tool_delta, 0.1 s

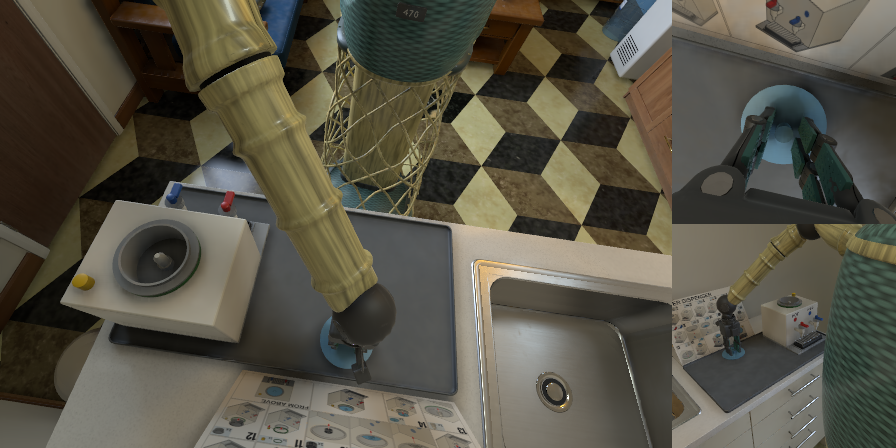R 65 671 97, 0 100 0, -98 0 18, 33. Base. Camera 708, 5 88 46, 100 -6 0

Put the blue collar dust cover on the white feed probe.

R500499500500500500467 B500500500
